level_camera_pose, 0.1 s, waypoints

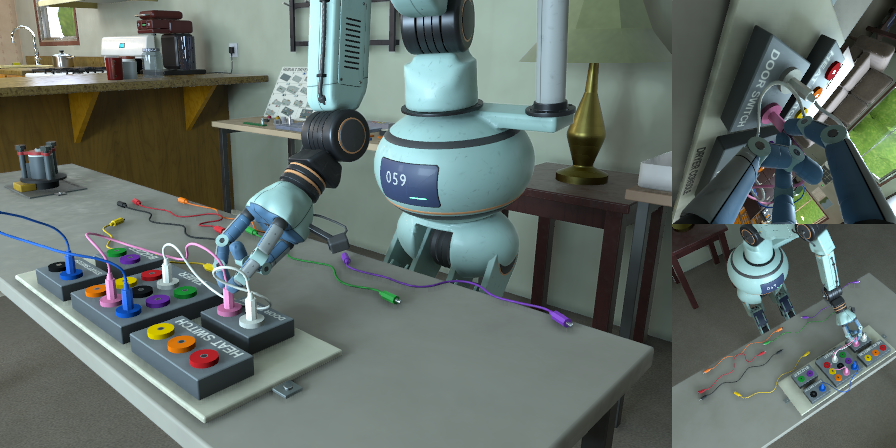R -134 288 709, -52 68 -52, -48 -74 -47, 16, tips 0 28 102, 8 4 144, -9 4 145. Base. Camera 1068, 0 28 96, 100 1 0
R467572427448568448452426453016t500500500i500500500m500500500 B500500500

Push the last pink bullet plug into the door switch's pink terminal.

R466571427448568448451427453000i488498494m514496492
